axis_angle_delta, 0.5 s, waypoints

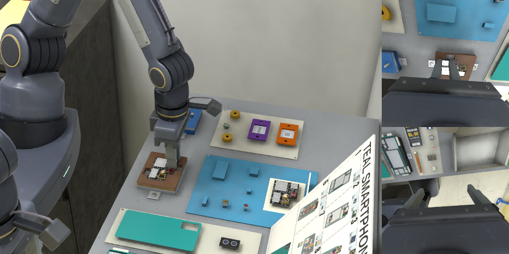R 348 -394 229, 0 0 -100, 0 -100 0, 110. L 393 144 32, 0 0 -100, 3 -100 0, 18. Base. Camera 711 -809 879, -22 76 -60, 96 28 0

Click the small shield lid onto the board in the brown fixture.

right position: -0.1 0.0 0.0
left position: 0.0 0.0 0.6; rotation: -0.51 -0.69 -0.52 0.1; gripper: 0.0
base: 0.0 0.0 -0.1
